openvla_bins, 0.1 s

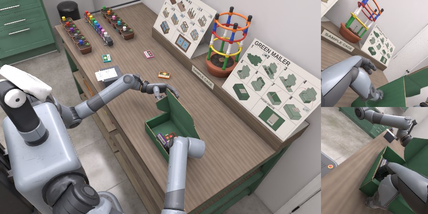R 62 230 1125, 1 68 73, -52 -62 59, 55, tips 17 10 123, 27 82 125, 6 82 125, -13 40 67. L 44 -36 1200, 52 74 -43, -85 39 -36, 60, tips 16 -12 124, 27 -89 125, 6 -88 125, -13 -40 66. Base. Camera 1819, 2 -66 -75

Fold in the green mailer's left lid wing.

128 128 128 128 128 128 157 128 128 128 128 128 128 128 128 128 128 128 128 130 132 124 128 128 128 144 128 127 128 128 129 128 128 129 128 128 128 128 128 128 128
